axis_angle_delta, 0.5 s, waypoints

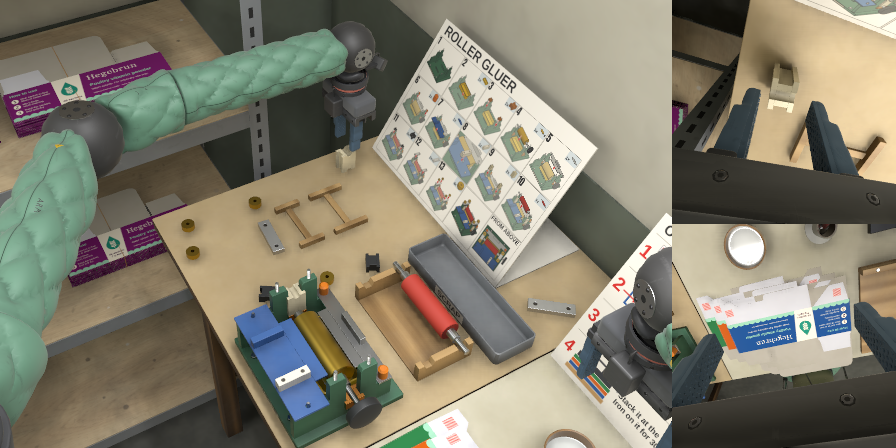R 751 2 304, 0 0 -100, 0 -100 0, 110. L 849 783 78, 0 0 -100, 8 -100 0, 40. Base. Camera 226 -247 1103, 35 59 -73, 87 -49 1

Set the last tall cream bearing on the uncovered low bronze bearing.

right position: 0.1 0.0 -0.1
left position: -0.3 0.0 -3.9; rotation: 0.01 0.06 1.00 1.0
base: 0.0 0.0 0.0
